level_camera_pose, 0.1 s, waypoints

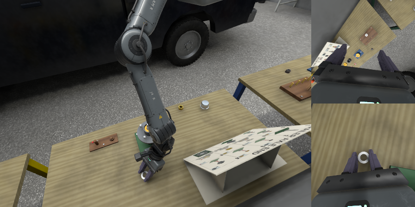R -103 677 186, -46 80 -38, -63 0 77, 34. L 849 61 633, 3 98 -20, -79 14 59, 94. Base. Camera 696, -6 74 67, 100 8 0
R474669297454580462437500577034 L712515408503598480421514559094 B500500500

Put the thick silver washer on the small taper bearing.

R474669297454580462437500577020
